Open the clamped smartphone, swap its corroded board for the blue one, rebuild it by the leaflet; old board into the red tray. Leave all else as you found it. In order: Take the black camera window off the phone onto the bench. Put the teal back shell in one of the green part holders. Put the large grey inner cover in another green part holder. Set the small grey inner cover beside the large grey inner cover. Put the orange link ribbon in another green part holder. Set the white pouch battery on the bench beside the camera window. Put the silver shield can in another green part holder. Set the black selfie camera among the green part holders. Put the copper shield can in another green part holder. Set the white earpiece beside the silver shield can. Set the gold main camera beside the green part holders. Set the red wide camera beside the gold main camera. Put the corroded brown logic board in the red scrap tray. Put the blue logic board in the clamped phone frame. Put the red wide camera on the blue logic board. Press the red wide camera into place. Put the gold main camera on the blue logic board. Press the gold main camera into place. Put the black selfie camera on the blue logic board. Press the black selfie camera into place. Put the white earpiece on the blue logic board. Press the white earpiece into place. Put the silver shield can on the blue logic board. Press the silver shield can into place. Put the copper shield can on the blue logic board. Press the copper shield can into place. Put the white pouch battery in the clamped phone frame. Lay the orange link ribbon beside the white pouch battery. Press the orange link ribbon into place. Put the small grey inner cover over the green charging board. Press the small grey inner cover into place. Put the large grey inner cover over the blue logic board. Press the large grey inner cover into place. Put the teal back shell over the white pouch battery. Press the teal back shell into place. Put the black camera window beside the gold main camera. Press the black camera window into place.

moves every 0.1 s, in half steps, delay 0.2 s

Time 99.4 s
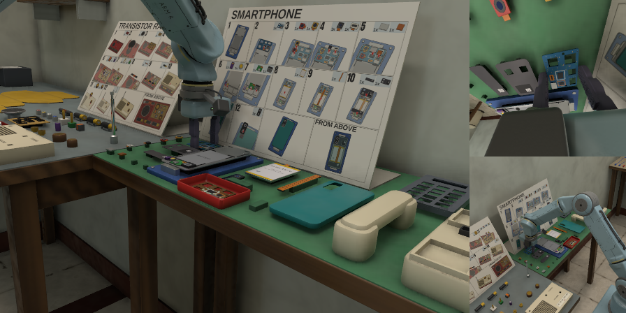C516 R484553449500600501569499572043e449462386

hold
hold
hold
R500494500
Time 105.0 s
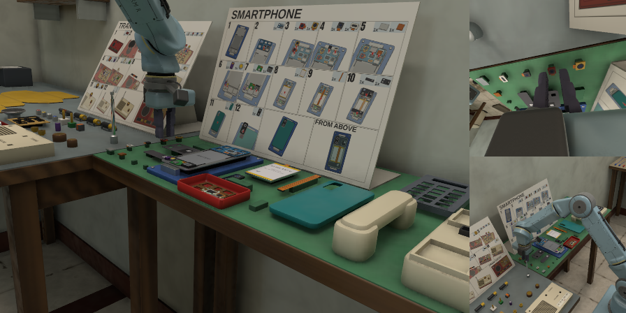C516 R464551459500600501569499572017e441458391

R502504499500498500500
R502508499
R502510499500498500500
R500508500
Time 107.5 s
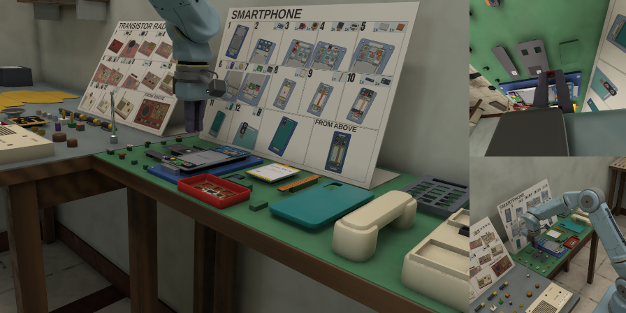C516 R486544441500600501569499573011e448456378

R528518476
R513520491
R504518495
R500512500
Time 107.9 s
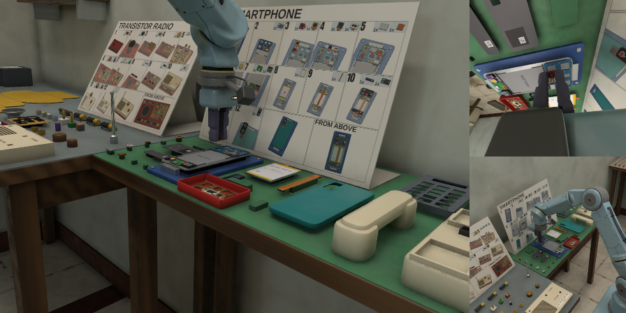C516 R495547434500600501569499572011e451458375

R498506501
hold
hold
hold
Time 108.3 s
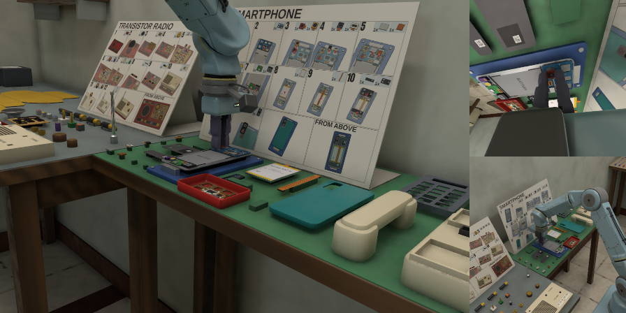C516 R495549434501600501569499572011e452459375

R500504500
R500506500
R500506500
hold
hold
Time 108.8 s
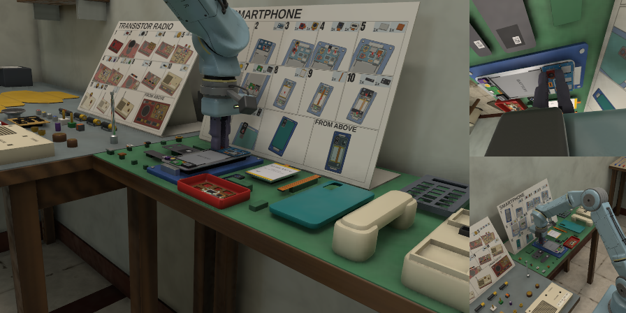C516 R495550434501600501569499572011e452459375

hold
hold
R500500500500500500508
hold
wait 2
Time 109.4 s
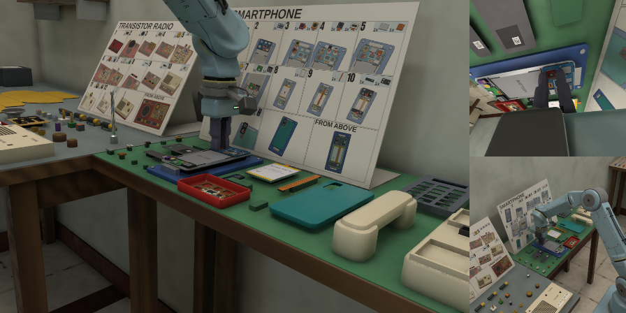C516 R495550434501600501569499572019e452459375

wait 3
R499498498
R499492498
R500490500
R507492510
R512498519
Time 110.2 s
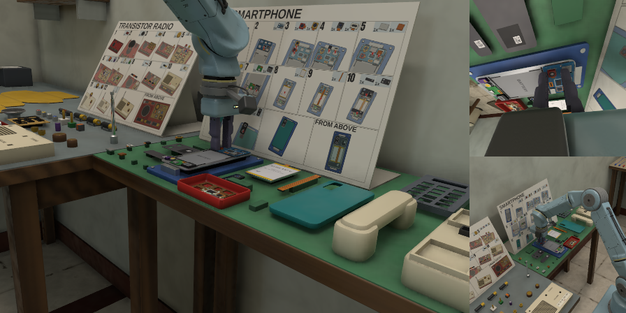C516 R495549433501600501569499572019e452459375

R509504513
R503510505
R500510500
R500512500
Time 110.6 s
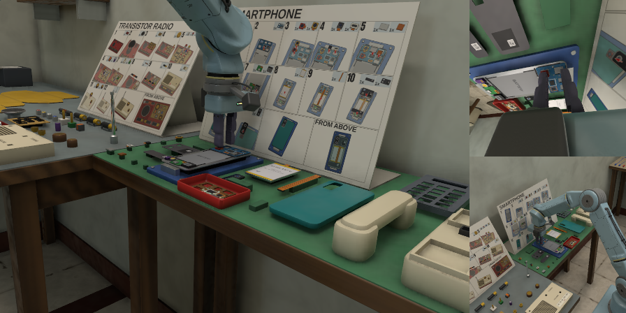C516 R497549436501600501569499572019e453461377

R500516500
R500520500
hold
hold
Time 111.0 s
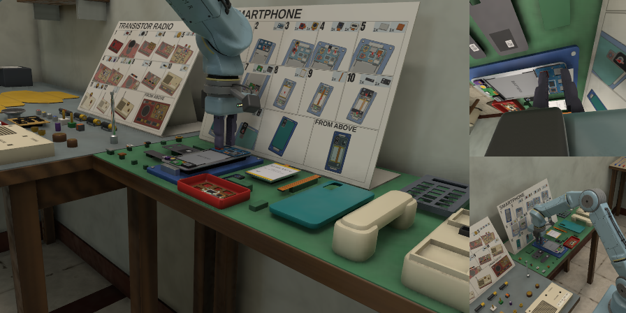C516 R497549436501600501569499572019e453461377

hold
R500506500
R500496500501502502500
R497488504500510500500
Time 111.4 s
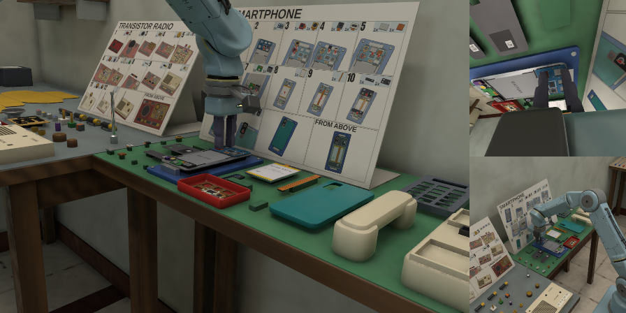C516 R497549436501600501569499572019e453461377

R495484507500520500500
R489486514500528500500
R486490521500534500500
R480494526500536500500
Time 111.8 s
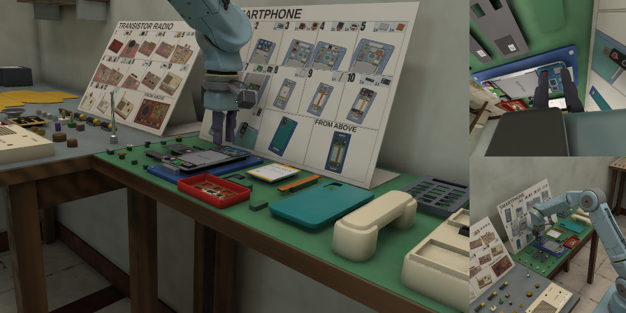C516 R495547438500600501578499562019e451460378

R476496532500536500500
R475498535500536500500
R472500537500536500500
R472500537500536500500
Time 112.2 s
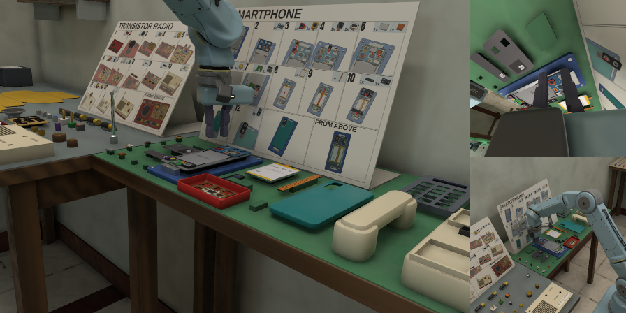C516 R490546444500600501592500539019e447459384

R471500540500536500500
R472500537500536500500
R470500538500538500500
R472500537500536500500
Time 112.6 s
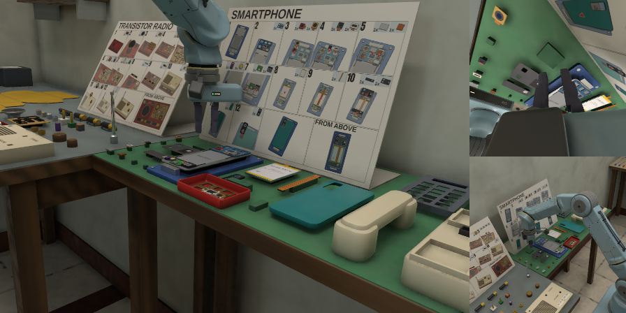C516 R484546452500600501599500512019e443459390

R471502540500536500500
R473502539500536500500
R472502537500536500500
R476504532500536500500
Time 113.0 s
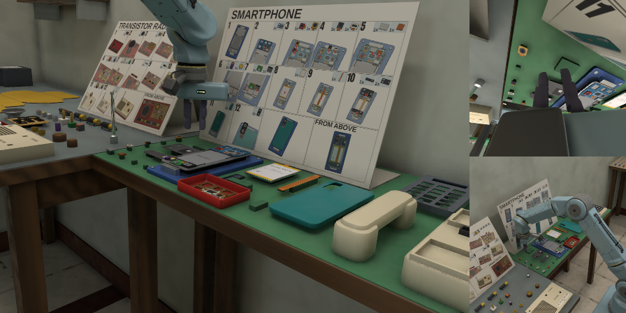C516 R477546461500600501599500484019e439460397

R477506530500536500500
R481510525500536500500
R484514522500538500500e495510516
R491516514500536500500e497510513
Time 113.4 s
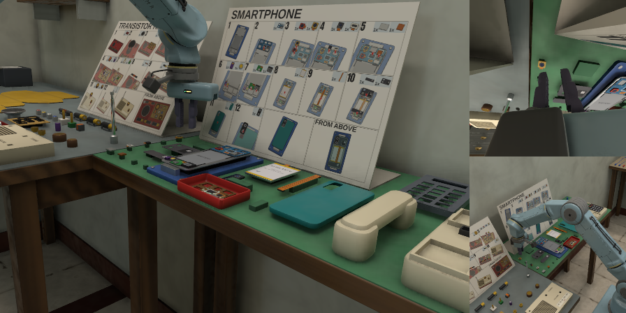C516 R472547467500600501590501457019e435462402

R493516508500536500500
R496514505500530500500
R498512501500524500500
R500506500
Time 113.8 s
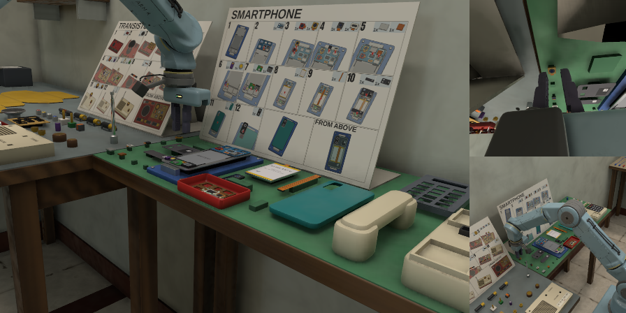C516 R471550469500600501576501435019e434464405

hold
hold
R502506499500502500500
R502510499
R502510499
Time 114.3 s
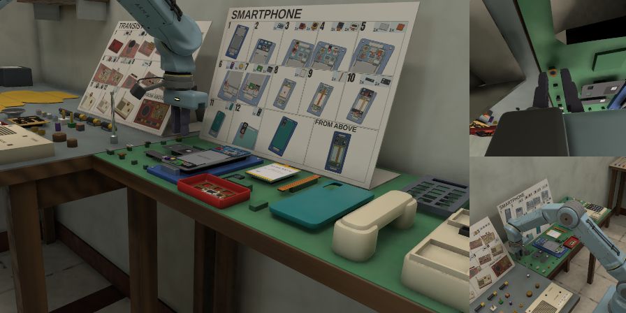C516 R471551470500600501573501431019e434464405

R500508500
hold
R502502499
R501500497500500500495
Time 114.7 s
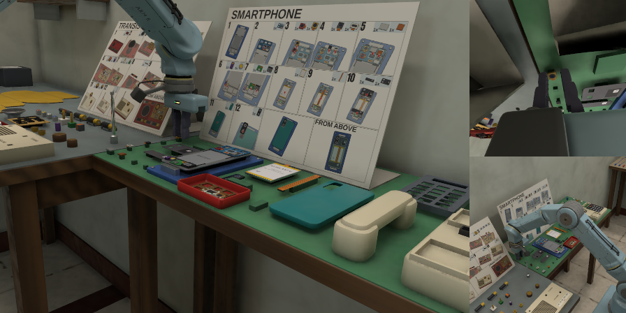C516 R471553469500600501572501431019e434465406

hold
hold
hold
R500500500500500500496
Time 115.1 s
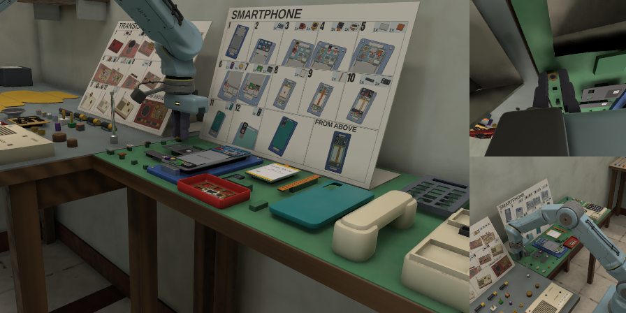C516 R471553469500600501572501431014e435465406

hold
R500500500500500500496
hold
hold
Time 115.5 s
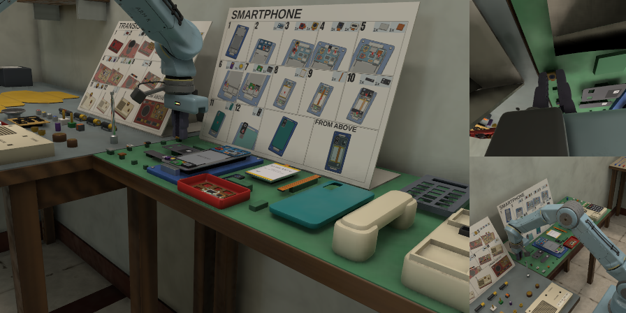C516 R471553469500600501572501431012e435465406

R500492500
R502484499
R509470491
R522462477
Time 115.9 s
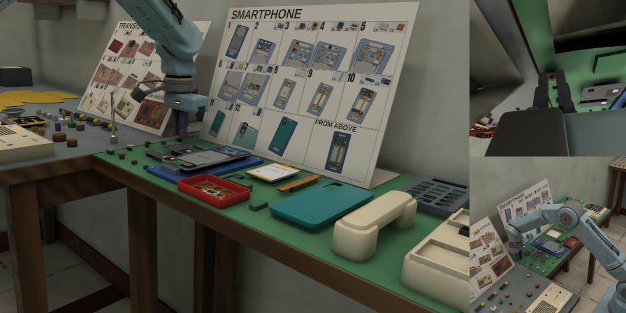C516 R471552469500600501572501431012e434464405

R543466453
R562478432
R572488422
R574492421
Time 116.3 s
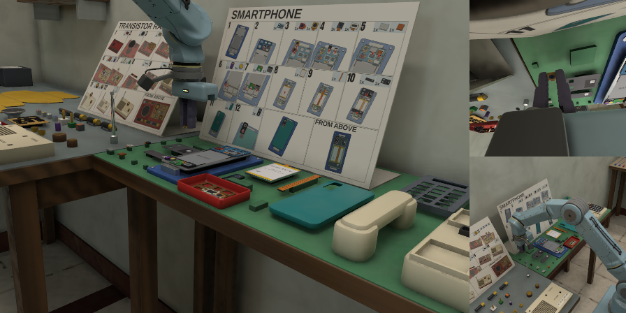C516 R480545460500600501572501431012e437460398

R568498427
R557502437
R542510454
R525520474
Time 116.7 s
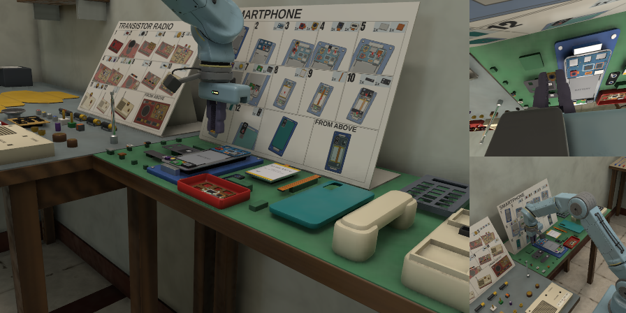C516 R495544444500600501572501431012e443459390

R510520488
R503516496
R500510500
R500508500
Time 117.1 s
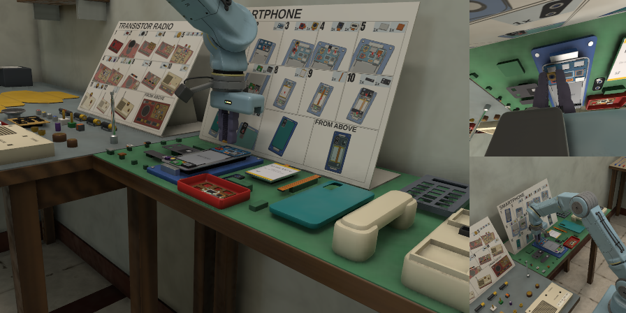C516 R498548440500600501572501431012e446461389

hold
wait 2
R500502500500498500500
R500506500
hold
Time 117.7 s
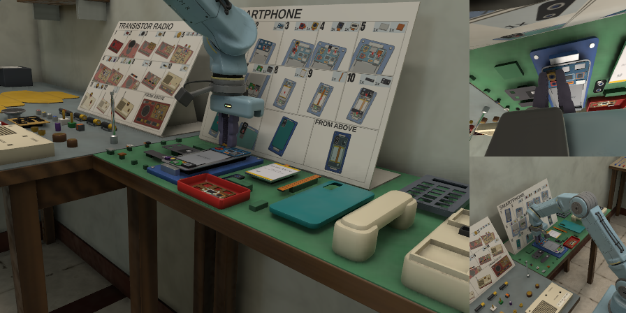C516 R498549440500600501572500431012e446461389

hold
hold
R500500500500500500510
hold
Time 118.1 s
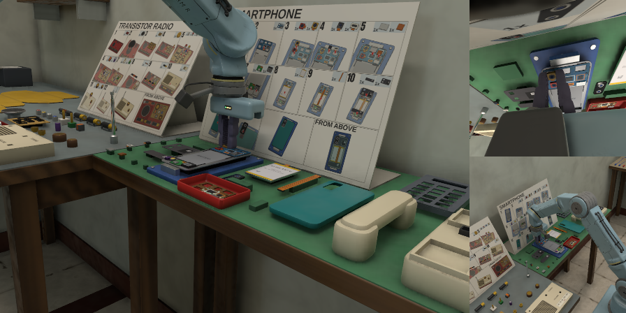C516 R498550440500600501573500431012e446461389

R500500500500500500503
hold
hold
hold
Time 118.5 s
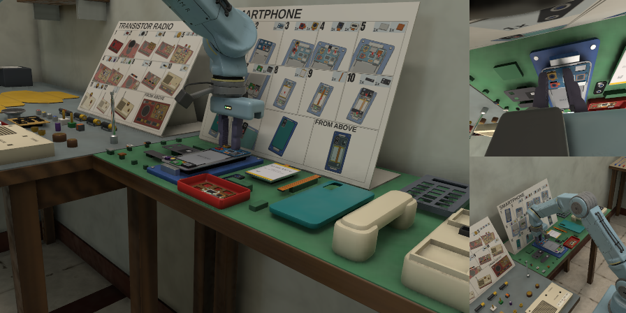C516 R498550440500600501573501431018e446461389

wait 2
R499500503
R499498503
R498494501
R499490498
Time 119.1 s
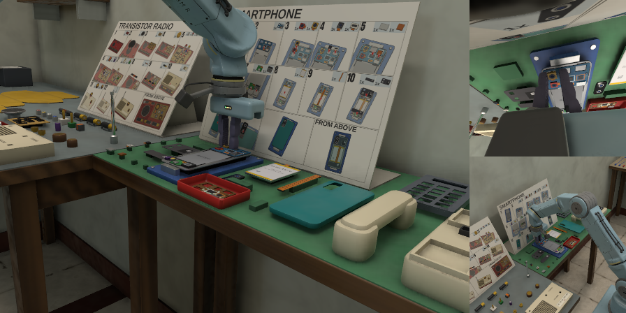C516 R498550441500600501573501431017e446461389

R507492492
R514496484
R511504487
R504510495
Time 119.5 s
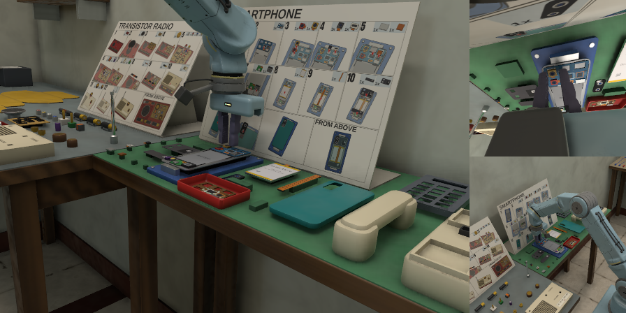C516 R499548440500600501573500431017e446461388

R500514500
R500512500
R500518500
R500520500
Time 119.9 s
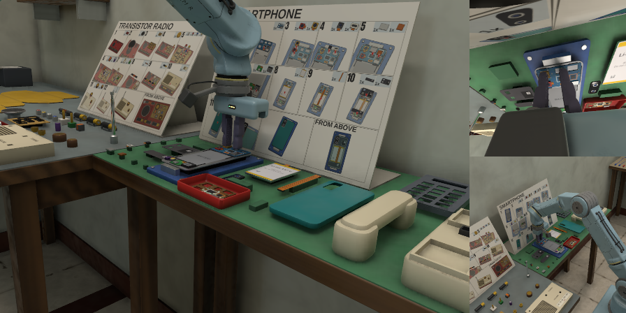C516 R500549439500600501573501431017e447461388

hold
hold
R499506498
R497494499
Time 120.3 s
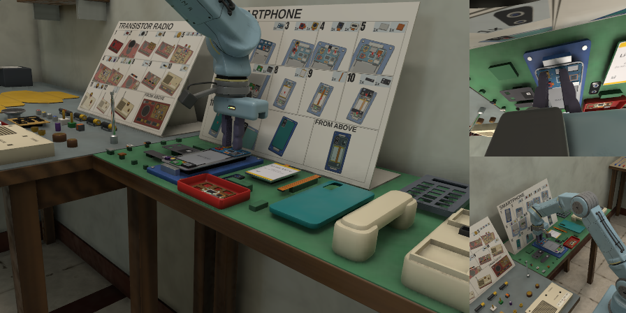C516 R500549439500600501573501431017e447461388

R484484504
R464478514
R439484525
R418492533
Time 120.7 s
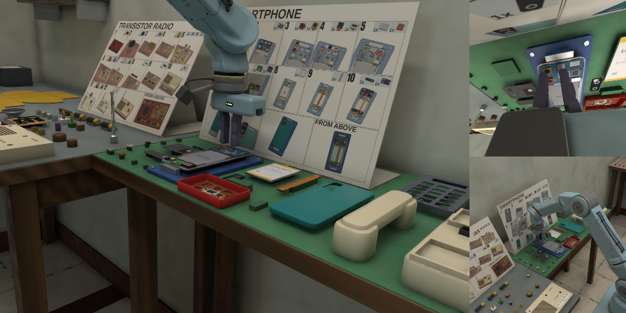C516 R496547440500600501573501431017e444459388

R407496534500502500500
R407500534
R404500536
R406502535
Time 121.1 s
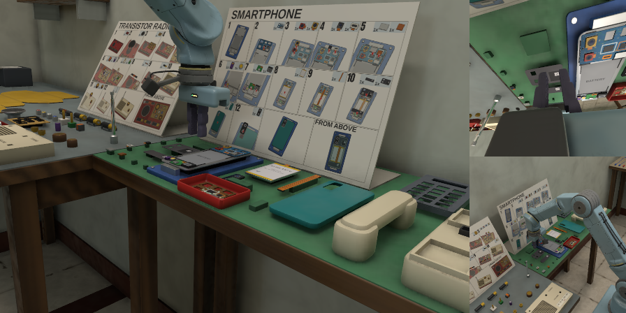C516 R477546447500600501572501431017e434453390

R419508530
R434518525500502500500
R457524517
R480526508
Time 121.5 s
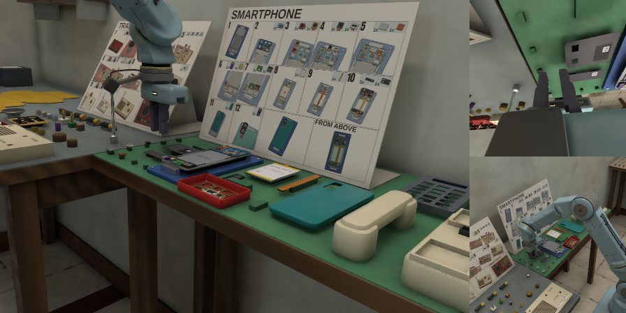C516 R459548453500600501572500430017e425450394

R494518501
hold
hold
hold
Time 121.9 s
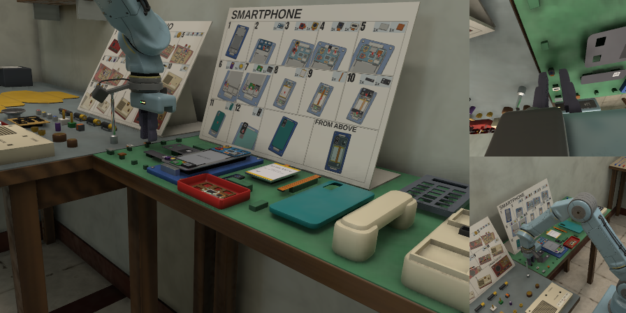C516 R456551454500600501571500430017e425451396

R500506500
R500510500500498500500
R500510500
R500506500
hold
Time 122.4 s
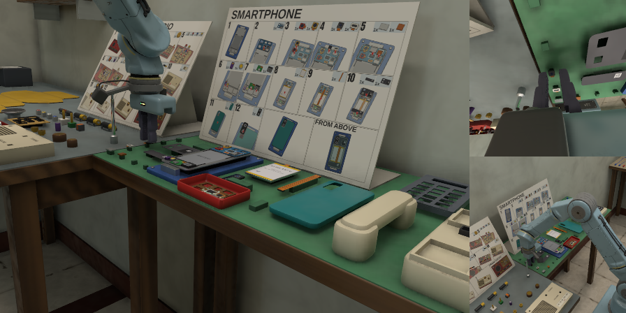C516 R456553454500600501572501431017e425452396

R502502499
R502500499500500500495
hold
hold
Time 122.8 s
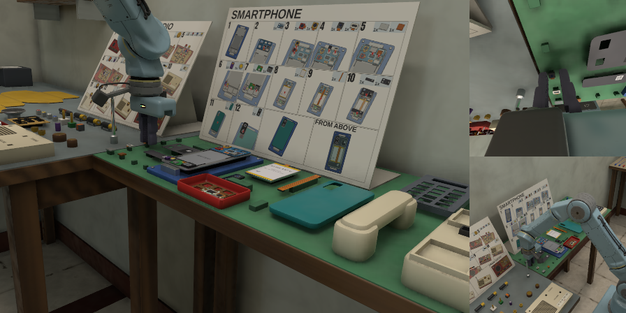C516 R456553454500600501572500431017e426452396

hold
R500500500500500500496
hold
hold
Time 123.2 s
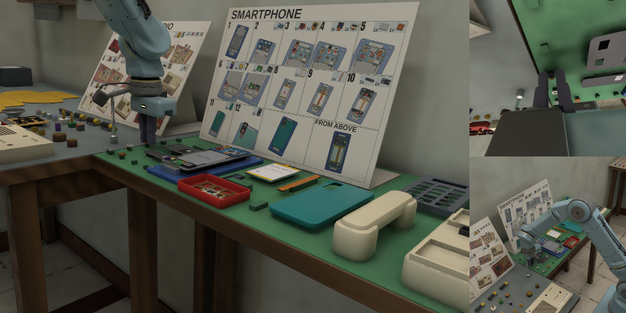C516 R457553454500600501572501431010e426452396

hold
R500494500500500500497
R502484499
R512472496
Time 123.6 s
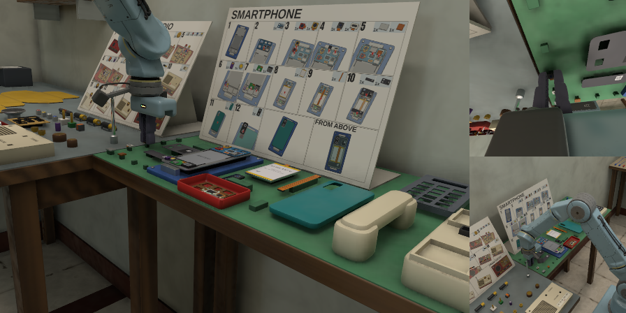C516 R457553454500600501572501431009e426452396

R526464489
R556468478
R583478469
R598490463
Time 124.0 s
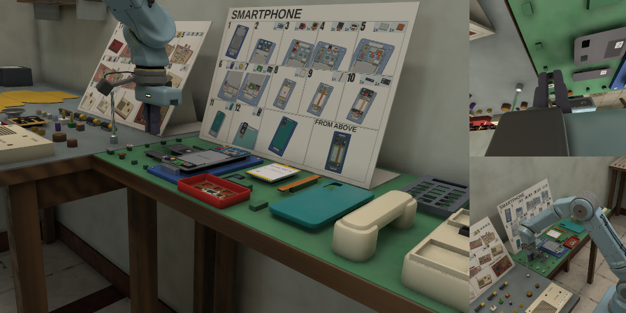C516 R463546452500600501572500431009e427450393

R599494460
R599496460e554522479
R600494462
R590498465
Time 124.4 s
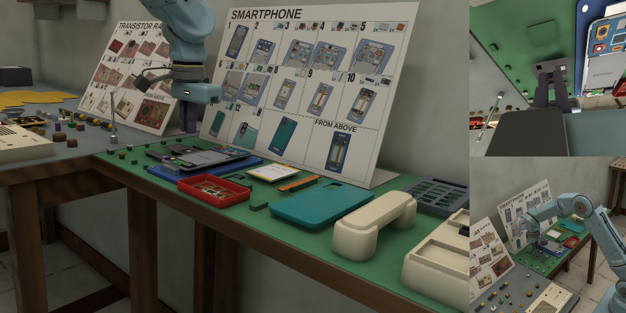C516 R484544444500600501572500431009e437454389

R575504471
R556512478500500500500
R532520488
R513520495
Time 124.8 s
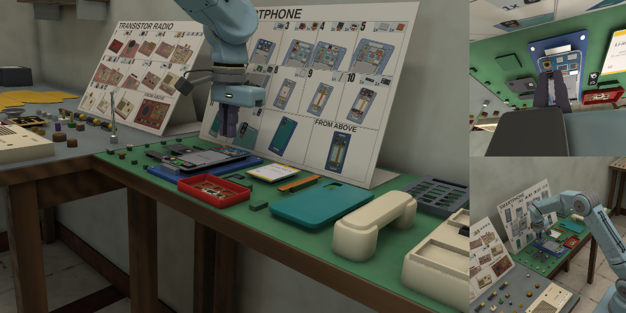C516 R501545437500600501572501431009e446460386

R504516498
R500510500
R498506501
R498504501
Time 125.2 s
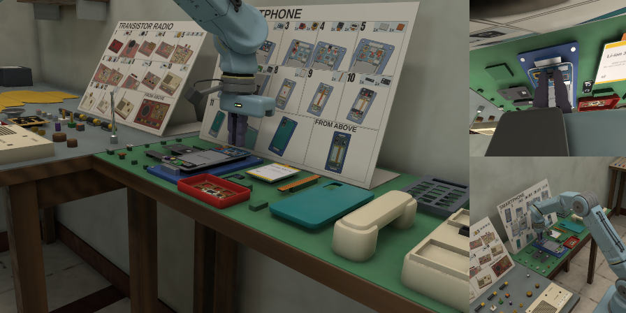C516 R503548437500600501572501431009e448462387

hold
hold
R500502500
R500504500
R500504500
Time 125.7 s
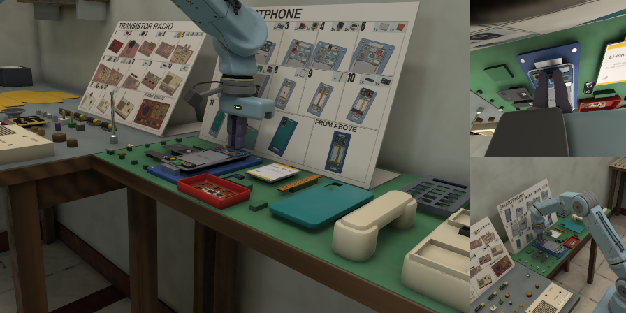C516 R503549437500600501572501431009e448462387

hold
hold
R500502500500500500504
hold
R500500500500500500503
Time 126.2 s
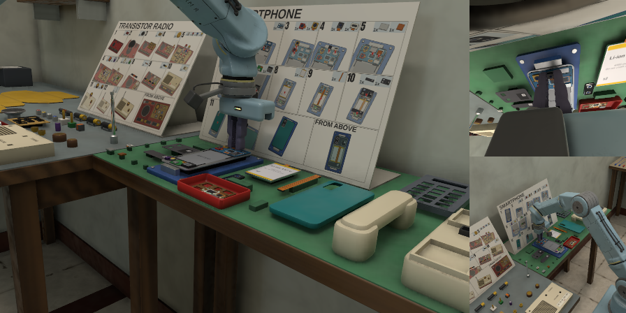C516 R503549437500600501572501431009e448462387

hold
hold
hold
R498498501
hold
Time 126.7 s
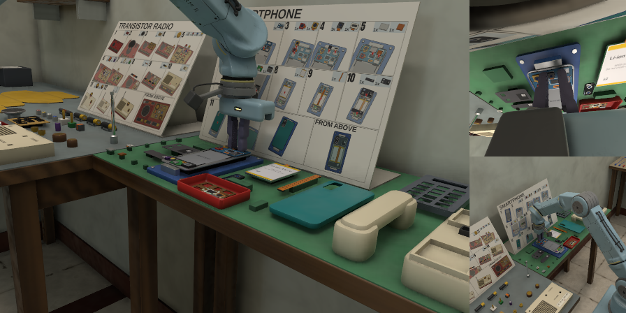C516 R503549437500600501572500431015e448462387

R496494502
R500492500
R508494494
R515498486
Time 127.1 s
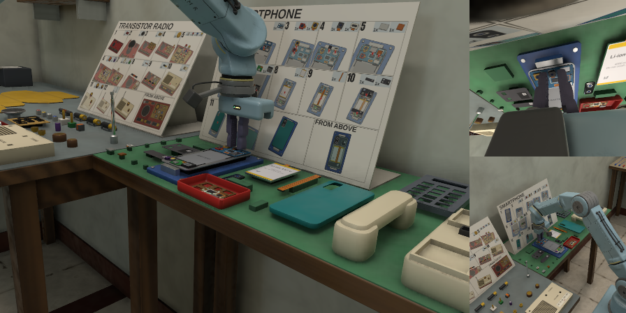C516 R503548437500600501572500431015e448461387

R511504490
R504510495
R500514500
R500512500
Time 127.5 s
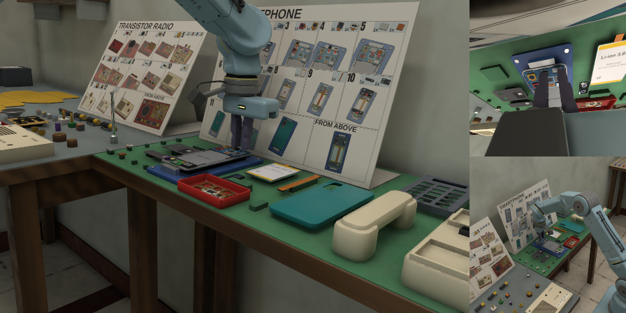C516 R505549435500600501572501431015e449462386

R500516500
R500520500
hold
hold
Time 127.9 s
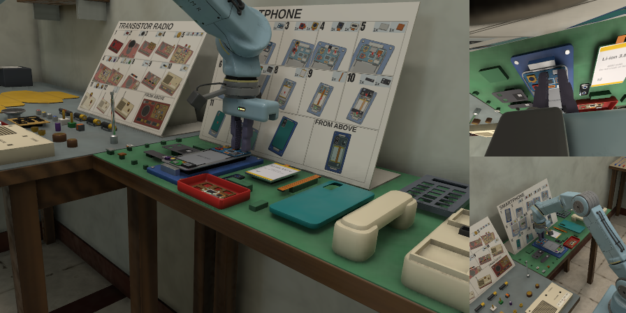C516 R505549435500600501572501431015e449462386

R500506500
R497494499498500501504
R483484502
R463478508
